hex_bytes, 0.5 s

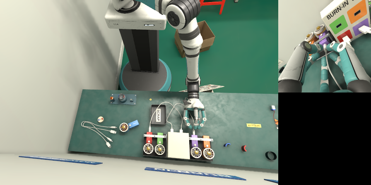R 192 828 133, -7 18 -98, 1 98 18, 26, tips 0 -21 147, 20 -7 147, 13 17 147, -13 17 146, -20 -7 146. Base. Camera 1681, -12 92 38, 99 13 0

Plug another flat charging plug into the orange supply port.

8017E47F3800800800D4E800800800800800800800800800800800800800800800800800800
